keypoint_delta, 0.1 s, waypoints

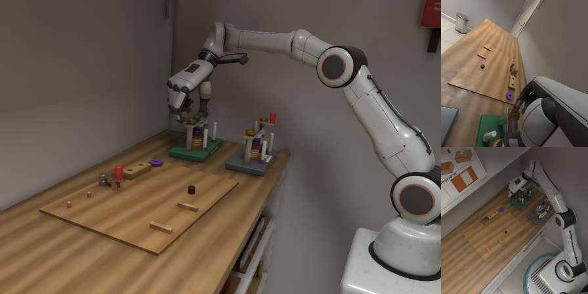R -68 302 1125, 0 100 2, -68 1 -74, 13, tips 25 41 155, 25 88 157, 9 62 104, -14 57 93, -30 56 83. Base. Camera 1276, 3 31 95, 100 -9 0

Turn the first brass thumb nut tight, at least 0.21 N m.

R499500501496501487508501511t500508497i501493497m500500495r500500497l501501496 B500500500
